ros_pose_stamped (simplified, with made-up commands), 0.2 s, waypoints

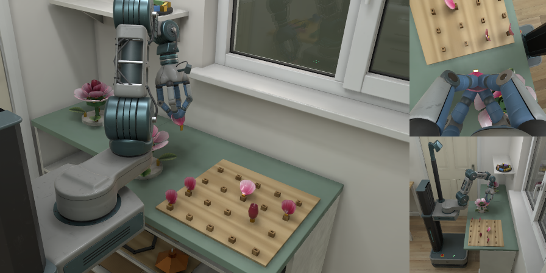R 508 95 222, -18 -35 -92, -53 82 -21, 3, tips 0 -10 156, 11 0 156, 0 12 158, -13 0 157. Base. Camera -416 -664 771, 73 51 -47, 59 -81 4
pose: {position: {x: 0.5077, y: 0.0952, z: 0.2217}, orientation: {x: 0.260, y: -0.945, z: 0.148, w: 0.134}}
gripper: {position: 0.0034}
thumb: {thumb_x: 0.0000, thumb_y: -0.0100, thumb_z: 0.1564}
index: {index_x: 0.0106, index_y: 0.0000, index_z: 0.1561}
middle: {middle_x: 0.0000, middle_y: 0.0124, middle_z: 0.1578}
ring: {ring_x: -0.0126, ring_y: 0.0000, ring_z: 0.1567}
base: {forward: 0.0000, left: 0.0000, turn_left: 0.000}

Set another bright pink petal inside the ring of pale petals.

pose: {position: {x: 0.4819, y: 0.1238, z: 0.2256}, orientation: {x: 0.397, y: -0.895, z: 0.165, w: 0.114}}
gripper: {position: 0.0000}
thumb: {thumb_x: -0.0010, thumb_y: 0.0090, thumb_z: 0.1434}
index: {index_x: -0.0144, index_y: 0.0020, index_z: 0.1391}
middle: {middle_x: -0.0020, middle_y: -0.0216, middle_z: 0.1328}
ring: {ring_x: 0.0174, ring_y: 0.0020, ring_z: 0.1347}
base: {forward: 0.0003, left: 0.0000, turn_left: 0.000}
